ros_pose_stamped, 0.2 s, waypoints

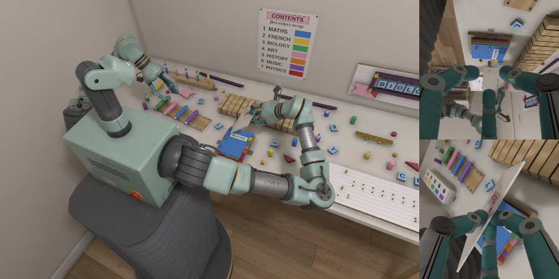R 462 -222 191, 23 75 -62, 1 -64 -77, 0, tips 0 -10 146, 6 4 146, -5 4 146. L 381 107 272, 6 -57 -82, 82 50 -29, 29, tips 0 23 147, 19 -11 147, -20 -11 147. Base. Camera -272 -497 996, 52 36 -77, 46 -88 -10
right_pose: {position: {x: 0.4624, y: -0.2215, z: 0.1908}, orientation: {x: -0.899, y: 0.043, z: -0.109, w: 0.421}}
right_gripper: {position: 0.0003}
right_thumb: {thumb_x: 0.0000, thumb_y: -0.0103, thumb_z: 0.1464}
right_index: {index_x: 0.0064, index_y: 0.0038, index_z: 0.1459}
right_middle: {middle_x: -0.0055, middle_y: 0.0037, middle_z: 0.1459}
left_pose: {position: {x: 0.3806, y: 0.1071, z: 0.2720}, orientation: {x: 0.432, y: 0.850, z: -0.253, w: 0.166}}
left_gripper: {position: 0.0294}
left_thumb: {thumb_x: 0.0000, thumb_y: 0.0229, thumb_z: 0.1468}
left_index: {index_x: 0.0194, index_y: -0.0112, index_z: 0.1468}
left_middle: {middle_x: -0.0197, middle_y: -0.0114, middle_z: 0.1468}
base: {forward: 0.0000, left: 0.0000, turn_left: 0.000}

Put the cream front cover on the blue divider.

right_pose: {position: {x: 0.4388, y: -0.2124, z: 0.1589}, orientation: {x: -0.843, y: 0.057, z: -0.101, w: 0.525}}
right_gripper: {position: 0.0000}
right_thumb: {thumb_x: 0.0000, thumb_y: -0.0023, thumb_z: 0.1426}
right_index: {index_x: -0.0030, index_y: -0.0020, index_z: 0.1395}
right_middle: {middle_x: 0.0041, middle_y: -0.0030, middle_z: 0.1393}
left_pose: {position: {x: 0.3807, y: 0.1075, z: 0.2717}, orientation: {x: 0.433, y: 0.849, z: -0.254, w: 0.164}}
left_gripper: {position: 0.0298}
left_thumb: {thumb_x: 0.0000, thumb_y: 0.0228, thumb_z: 0.1468}
left_index: {index_x: 0.0198, index_y: -0.0112, index_z: 0.1469}
left_middle: {middle_x: -0.0200, middle_y: -0.0115, middle_z: 0.1469}
base: {forward: -0.0008, left: 0.0006, turn_left: 0.000}
